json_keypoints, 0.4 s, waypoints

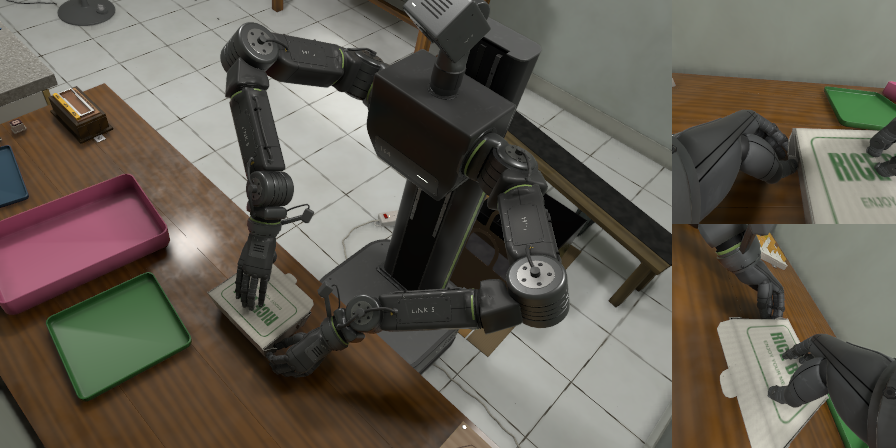R 550 9 69, -2 -1 -100, 82 58 -2, 54, tips 13 24 105, 18 84 106, 3 97 104, -11 96 101, -25 91 84. L 615 127 32, 21 -67 -71, -95 -30 0, 10, tips 13 -29 104, 18 -53 105, 3 -51 105, -11 -48 103, -23 -49 92. Base. Camera 927 499 994, -49 -42 -76, -72 69 9
{"right": {"points": [552.3, 10.9, 189.3, 520.0, -11.9, 70.2, 580.0, 30.7, 68.5], "thumb": [13.5, 24.4, 105.2], "index": [18.2, 83.9, 105.9], "middle": [3.3, 97.4, 104.1], "ring": [-10.9, 95.6, 100.5], "little": [-24.6, 90.8, 83.8]}, "left": {"points": [589.4, 207.5, 117.2, 600.5, 122.0, 32.4, 629.4, 131.2, 32.3], "thumb": [12.8, -29.0, 103.6], "index": [17.5, -52.6, 105.0], "middle": [3.2, -51.1, 105.0], "ring": [-10.7, -48.4, 102.5], "little": [-23.1, -49.3, 92.1]}, "base": [0.0, 0.0, 0.000]}

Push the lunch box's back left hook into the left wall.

{"right": {"points": [552.5, 10.1, 188.3, 519.3, -12.4, 69.3, 579.4, 30.5, 67.3], "thumb": [13.0, 23.4, 105.5], "index": [20.1, 86.4, 104.7], "middle": [3.2, 97.3, 103.9], "ring": [-10.8, 95.2, 100.8], "little": [-24.5, 91.2, 84.2]}, "left": {"points": [587.6, 209.0, 116.7, 596.1, 123.0, 32.3, 622.5, 129.9, 32.3], "thumb": [12.7, -31.1, 102.9], "index": [17.8, -51.9, 105.3], "middle": [3.2, -51.4, 105.0], "ring": [-10.7, -47.1, 102.6], "little": [-23.0, -49.0, 92.0]}, "base": [0.8, -0.3, 0.001]}
